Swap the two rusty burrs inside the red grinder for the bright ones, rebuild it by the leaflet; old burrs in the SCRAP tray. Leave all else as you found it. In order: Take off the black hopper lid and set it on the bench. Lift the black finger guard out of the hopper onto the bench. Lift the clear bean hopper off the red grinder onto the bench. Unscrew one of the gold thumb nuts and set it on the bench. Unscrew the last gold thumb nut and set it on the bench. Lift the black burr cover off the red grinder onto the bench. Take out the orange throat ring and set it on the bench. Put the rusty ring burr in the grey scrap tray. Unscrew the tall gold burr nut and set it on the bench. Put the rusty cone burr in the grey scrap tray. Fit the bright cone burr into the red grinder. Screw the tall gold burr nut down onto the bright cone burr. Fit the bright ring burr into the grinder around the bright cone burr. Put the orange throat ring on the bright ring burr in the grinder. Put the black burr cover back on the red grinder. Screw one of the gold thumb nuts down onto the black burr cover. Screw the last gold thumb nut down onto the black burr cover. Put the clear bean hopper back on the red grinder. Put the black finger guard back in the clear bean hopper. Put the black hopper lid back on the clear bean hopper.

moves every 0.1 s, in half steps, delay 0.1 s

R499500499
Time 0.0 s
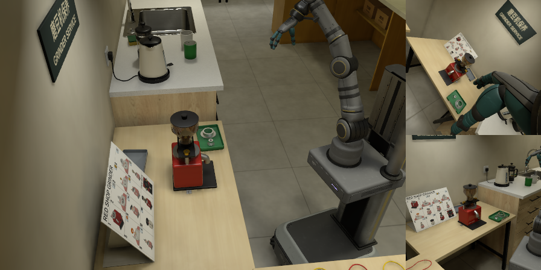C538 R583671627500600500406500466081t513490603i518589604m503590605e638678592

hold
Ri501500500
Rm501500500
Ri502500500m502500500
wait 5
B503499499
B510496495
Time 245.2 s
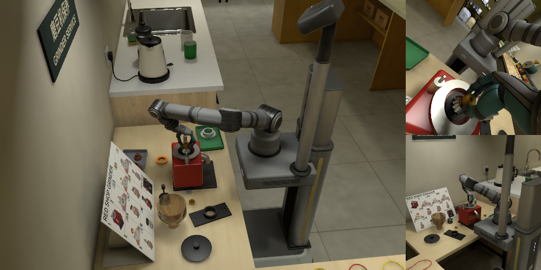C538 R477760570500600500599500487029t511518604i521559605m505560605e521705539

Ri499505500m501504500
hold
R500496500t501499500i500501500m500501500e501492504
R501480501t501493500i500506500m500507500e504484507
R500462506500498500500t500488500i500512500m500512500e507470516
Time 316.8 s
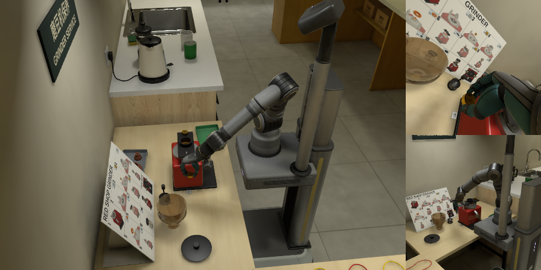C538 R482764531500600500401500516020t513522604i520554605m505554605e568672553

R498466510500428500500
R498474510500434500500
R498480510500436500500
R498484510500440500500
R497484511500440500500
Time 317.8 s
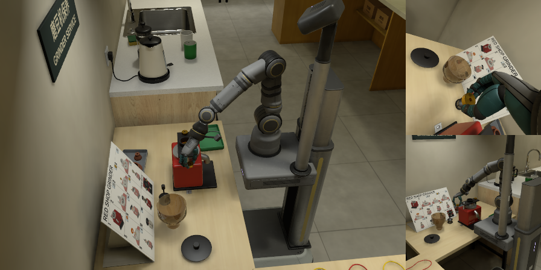C538 R482756534501600500430501429020t512522604i520554605m505554605e561667576

R494486514499390501500
R495486515499382501500
R495486518500380500500
R496486520500378500500
R496486520500380500500
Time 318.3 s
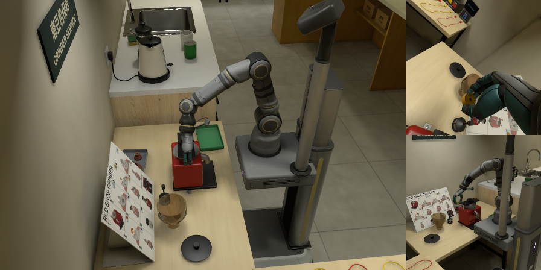C538 R481753537500600500504500400020t512522604i520554605m505554605e545670576

R496486520500380500500
R496484523499382499500
R496482523501380499500
R496480525501382499500
R496478525501380499500
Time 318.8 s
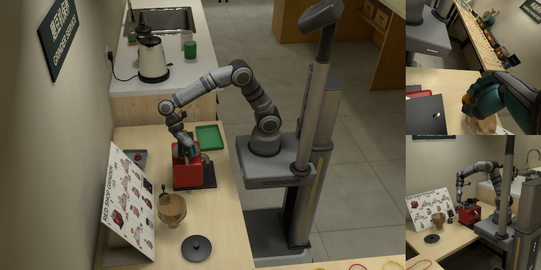C538 R480750541500600500578500438020t512522604i520554605m505554605e529677575

R495476532500382500500
R494470538500380500500
R493472539500392500500
R494478538501410499500
R494486535501426499500e496504507
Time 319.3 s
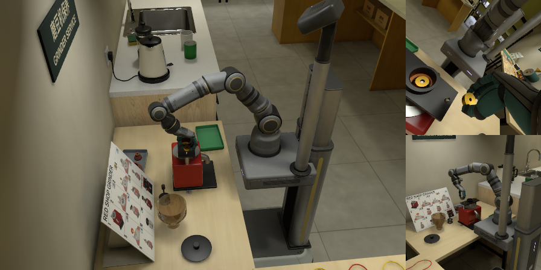C538 R479744549500600500599500513020t512522604i520554605m505554605e524681571

R496496531501436499500e489508535
R495514527500448500500e480514552
R496526520500462500500e475518553
R497524511e483514535
R500512506500490500500
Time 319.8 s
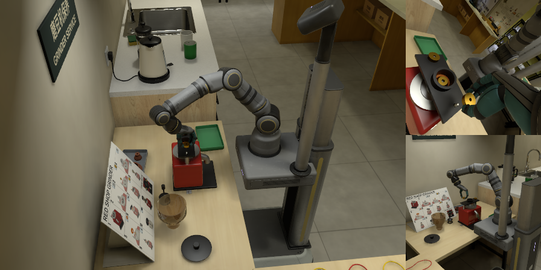C538 R478747553500600500589500546020t512522604i520554605m505554605e521684579

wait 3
R500500500
hold
Rt503521493i498489496
R500502500
hold
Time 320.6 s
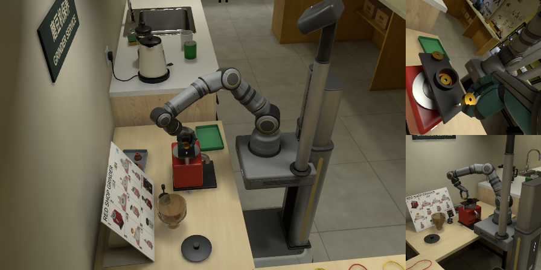C538 R479748553500600500588500548020t512522604i520554605m505554605e521684580

hold
hold
R499514501
R499528501
R499536501
R500534500
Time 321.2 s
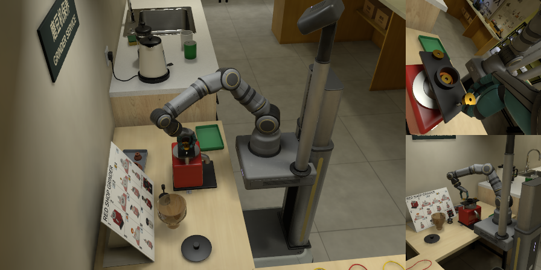C538 R478751553500600500588500548020t512522604i520554605m505554605e520685580

R500522500
hold
hold
hold
hold
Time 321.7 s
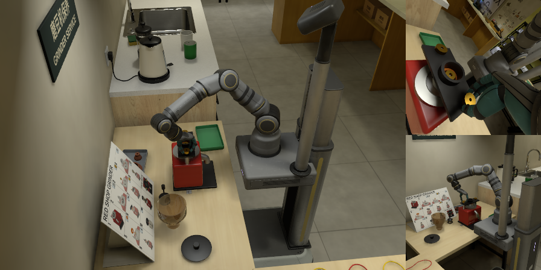C538 R478754553500600500588500547020t512522604i520554605m505554605e519686580

hold
hold
R500498503
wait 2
R499504501
R499508501500504500500
R499510501500530500500
R500506500500562500500
R501502501499600501500
R501500501499628501500
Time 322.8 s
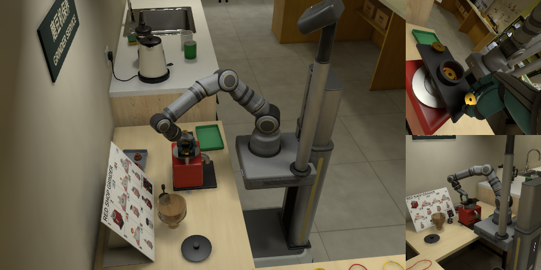C538 R478756553500600500596500529020t512522604i520554605m505554605e518687582

R500498500500646500500
R500500500500654500500
R499498499499656499500
R499498499500656500500
R499498499499656499500
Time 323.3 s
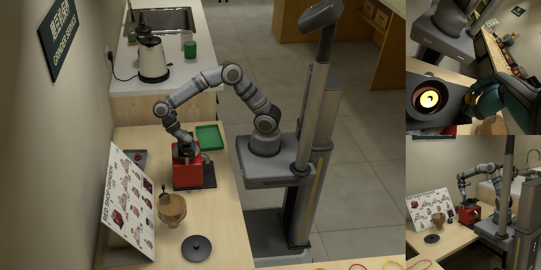C538 R479756553500600500574500433020t512522604i520554605m505554605e529679589

R499498499500654500500
R497498500500654500500
R497500500500654500500
R497500500499656501500
R499500501499654501500m500492497
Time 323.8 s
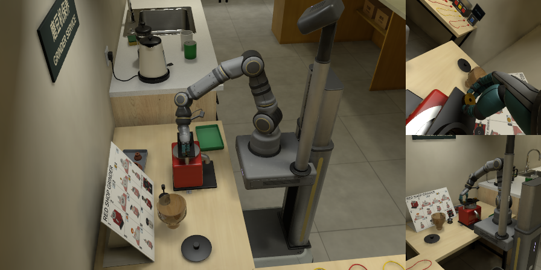C538 R478756553501600501473501404020t512521604i519554605m505554605e552669581

R499500501500646500500
R499498501500634500500e590502427
R497496500499626501500
R497494500500622503500e573540353
R497496500501624501500
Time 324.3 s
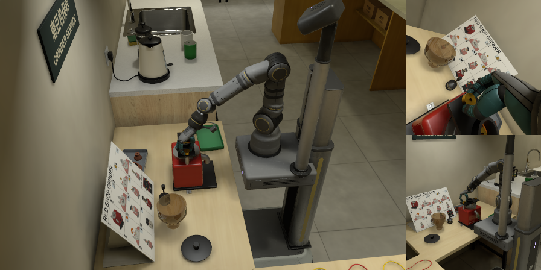C538 R478756553501600499404501471020t511522604i520554605m505555605e571669564

R497500500500630500500e553620278
R499502501501636499500t505521494m500490496
R499502501500644500500
R500500503500650500500
R500502503500654500500e424628412
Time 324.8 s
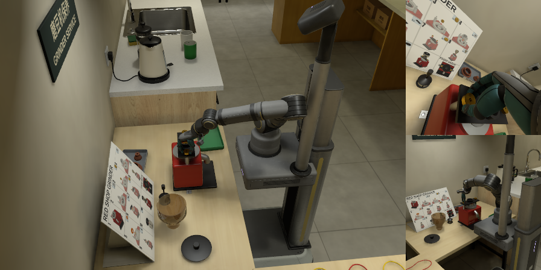C538 R478756553500600499420500560020t512522604i520554605m505555605e575699523

R501502501500656500500e397570457
R500500500500656500500e377534486
R500500500500656500500e365508508
R500500500500656500500e362494528
R500500500499656499500e365478546
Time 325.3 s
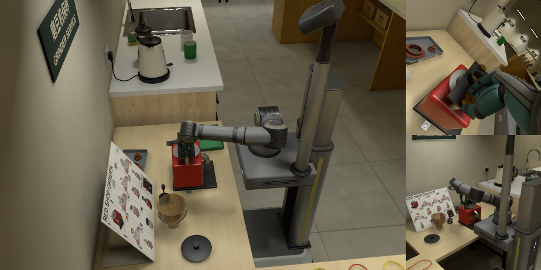C538 R478756553499600500518500598020t513522604i520554605m505554605e552708519

R500500500499656499500e376466563
R500498500499654499500e391464571
R500498500499640499500t502521493
R499496499499618499500e443478553
R499498499499580501500
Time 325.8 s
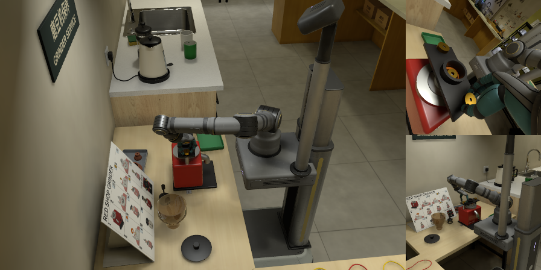C538 R478756553500600501595500532020t512522605i519554605m505554605e530703531

R499498499499542501500
R499498499499516501500
hold
hold
hold
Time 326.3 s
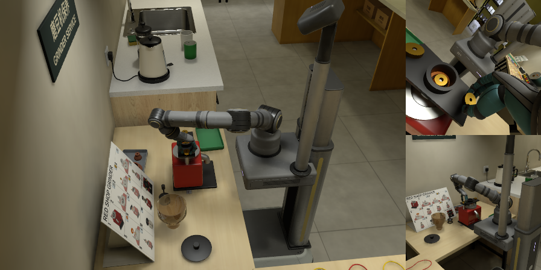C538 R478756553500600501600500505020t512522604i520554605m505554605e528702534

R500496500499496501500t502513496i499494498m500495498
R500494500499486501500t500502500i500499500m500499500
R500488500499446501500t500499500i500501500m500501500e523486492
R497482500499402501500t500499500i500502500m500501500e544476483
R497478500499366501500t500499500i500502500m500502500e572466477
R499478501500352500500t500498500i500502500m500502500e591456478
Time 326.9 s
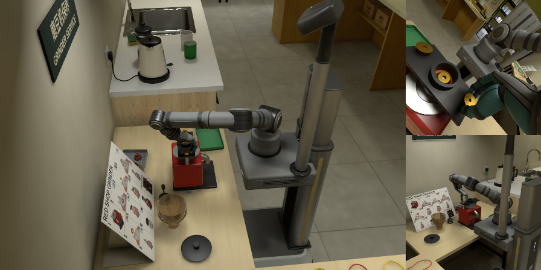C538 R478755553499600500593501537025t512519605i520556605m504556605e534699531

R500484500500348500500t500496500i500505500m500506500
R499488501500348500500t501497500
R499494501500348500500m501503500e619432523
R499496501500348500500t501500500m501501500
R500498500500348500500
